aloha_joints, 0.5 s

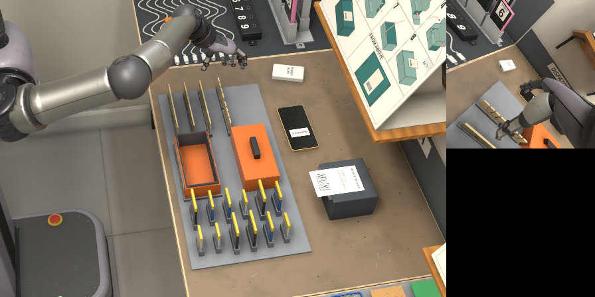R joints 113 13 66 82 79 62 -104, 588 57 133, 0 0 -100, 100 -1 0, 81, tips 13 -10 103, 20 88 105, 5 89 105, -9 34 55. Torso joints 697. Base. Camera 280 -1317 1433, 15 64 -76, 98 -19 3
[1.970, 0.220, 1.154, 1.431, 1.371, 1.087, -1.822, 1.00, 0.013, -0.010, 0.103, 0.020, 0.088, 0.105, 0.005, 0.089, 0.105, -0.009, 0.034, 0.055, 0.697, 0.000, 0.000, 0.000]

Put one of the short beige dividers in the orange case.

[1.918, 0.209, 1.107, 1.454, 1.301, 1.039, -1.746, 0.53, 0.013, 0.013, 0.105, 0.020, 0.063, 0.106, 0.005, 0.066, 0.105, -0.009, 0.034, 0.055, 0.697, 0.000, 0.000, 0.000]
